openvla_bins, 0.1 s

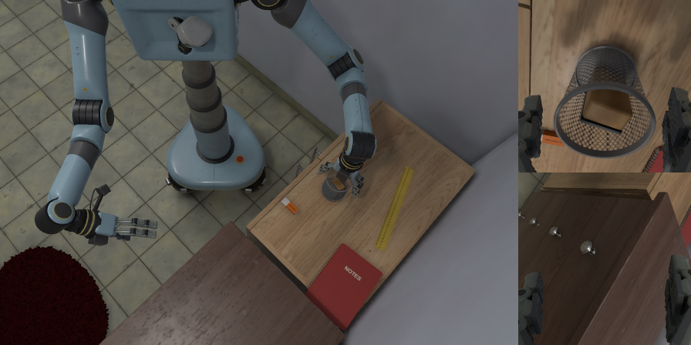R -320 170 993, 65 30 70, 76 -26 -59, 104. L 250 31 1148, -6 44 89, 85 49 -18, 104. Camera 1139, 1 -38 -92

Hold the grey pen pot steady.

128 128 128 128 128 128 255 128 128 128 128 128 128 255
